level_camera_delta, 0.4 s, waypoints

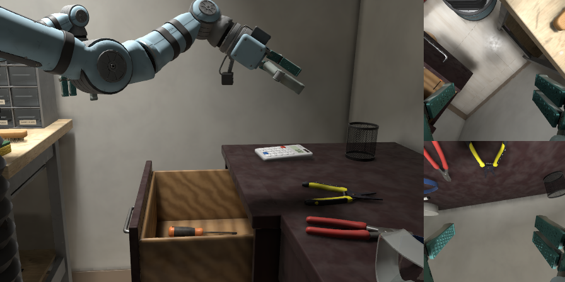R 175 76 756, 84 54 -6, 12 -9 99, 120. L -386 158 1101, 0 100 0, -77 0 64, 120. Camera 554, 0 25 97, 100 -1 0

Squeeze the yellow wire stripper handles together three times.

R500513500500500500501 L500513500
